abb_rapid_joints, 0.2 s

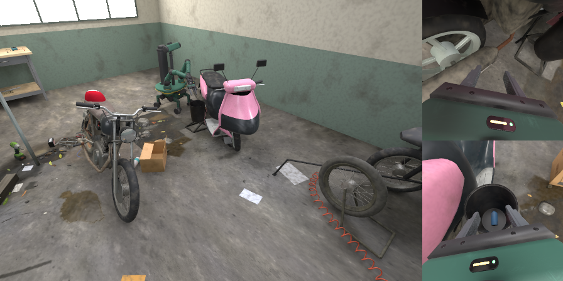R joints 28 39 29 65 137 -46 34, 722 -392 534, 57 -32 -75, -42 -91 7, 70. L joints 7 26 53 107 123 -47 76, 508 -40 432, 47 0 -88, 0 -100 0, 61. Torso joints 28. Base. Camera 2472 -2918 1786, -41 72 -56, 86 50 1
T_ROB_R: MoveAbsJ [28.4,38.7,29.2,65.0,136.6,-45.5,33.6], vmax, fine, tool0;
T_ROB_R: g_MoveTo 70.1;
T_ROB_L: MoveAbsJ [6.6,25.9,53.0,107.4,123.5,-47.0,76.4], vmax, fine, tool0;
T_ROB_L: g_MoveTo 60.6;
Set_torso [28.2];
Set_base [0.0,0.0,0.0];

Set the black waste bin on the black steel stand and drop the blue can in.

T_ROB_R: MoveAbsJ [26.8,32.0,27.3,73.8,135.8,-47.4,41.9], vmax, fine, tool0;
